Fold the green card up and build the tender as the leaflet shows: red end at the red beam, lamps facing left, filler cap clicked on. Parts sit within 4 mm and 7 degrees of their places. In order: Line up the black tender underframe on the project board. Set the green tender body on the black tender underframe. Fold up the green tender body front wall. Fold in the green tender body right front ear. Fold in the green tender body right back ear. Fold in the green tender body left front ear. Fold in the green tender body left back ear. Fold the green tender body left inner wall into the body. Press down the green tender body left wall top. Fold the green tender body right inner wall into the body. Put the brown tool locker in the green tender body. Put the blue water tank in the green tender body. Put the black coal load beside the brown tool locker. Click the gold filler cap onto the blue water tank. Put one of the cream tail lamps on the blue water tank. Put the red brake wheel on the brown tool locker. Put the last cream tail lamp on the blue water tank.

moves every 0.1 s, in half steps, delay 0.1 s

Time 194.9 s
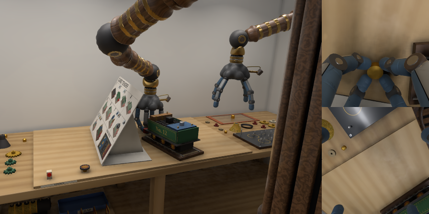C515 R589571563500600500422500438195t500393679i607500679m500607679r393500679e685460562 L493613572499600500598501481025t500522679i523500679m500477680r477500679e466505478

Lt500496498i493500497m500507497r507500497
Lt500487492i480500488m500520488r520500488
Lt500479486i469500479m500532478r531500479
Lt500476485i466500476m500534476r534500476
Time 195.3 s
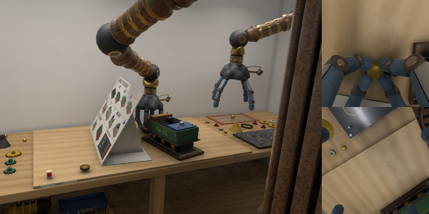C515 R589571563500600500422500438195t500393679i607500679m500607679r393500679e685460562 L493613572499600500598501481021t500520678i521500678m500480679r480500678e466505478

Lt500477485i467500477
hold
Lm501533477r533499477
Lt500478486
hold
L500496496
L500478496
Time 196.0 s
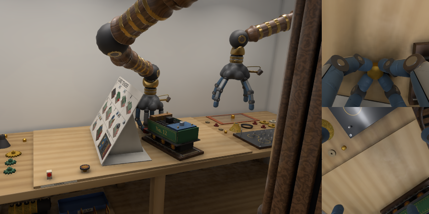C515 R589571563500600500422500438195t500393679i607500679m500607679r393500679e685460562 L493613572499600500598501481021t500520678i520500678m500480678r480500678e466505478

L502456494500502500500
L511434483500510500500e476470496
L520422471500516500500e467462488
L523412460500520500500e465458484
